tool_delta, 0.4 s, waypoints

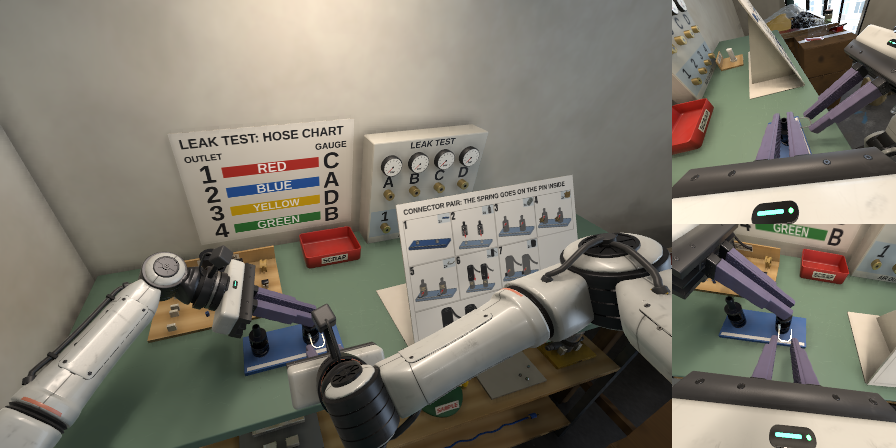R -28 504 336, -20 69 70, 96 1 28, 24. L -51 474 391, 85 51 14, 16 0 -99, 12. Base. Camera 557, 0 56 83, 100 0 0

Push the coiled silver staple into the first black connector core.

R507507518501501499494 L500500500500500500496 B500500500
